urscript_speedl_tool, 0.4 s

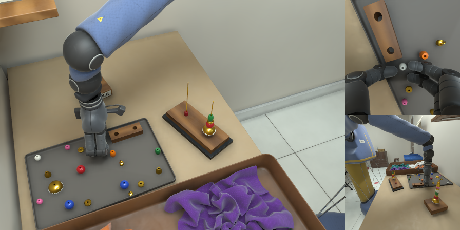R -209 809 601, -1 100 0, 4 0 -100, 21, tips 0 -23 158, 15 21 160, -15 21 160. Base. Camera 820, 1 75 66, 100 -1 0

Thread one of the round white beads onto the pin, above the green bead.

speedl(in_tool([0.000, 0.001, 0.000, 0.00, 0.00, 0.00]), a=5)
rq_move(238)
set_thumb([0.000, 0.015, -0.001])
set_index([0.000, -0.012, 0.000])
set_middle([0.000, -0.011, 0.000])
set_base([0.000, 0.000, 0.000])
